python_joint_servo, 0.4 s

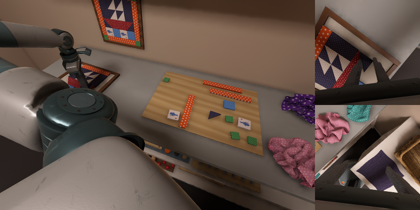R joints 105 68 -80 123 -72 106 -103, 452 -365 274, 0 0 -100, -32 -95 0, 128. L joints 66 125 -94 103 99 -64 -42, 136 762 58, 0 0 -100, -32 -95 0, 38. Torso joints 662. Base. Head 52 50. Camera 99 62 582, 39 51 -77, 79 -61 0
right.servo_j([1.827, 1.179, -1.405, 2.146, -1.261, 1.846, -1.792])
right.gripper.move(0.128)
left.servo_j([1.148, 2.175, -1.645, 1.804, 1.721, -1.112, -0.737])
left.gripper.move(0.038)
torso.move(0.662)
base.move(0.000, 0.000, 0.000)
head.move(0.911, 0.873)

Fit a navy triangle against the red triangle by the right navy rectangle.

left.servo_j([1.151, 2.175, -1.663, 1.806, 1.712, -1.090, -0.726])
left.gripper.move(0.030)
head.move(0.910, 0.873)
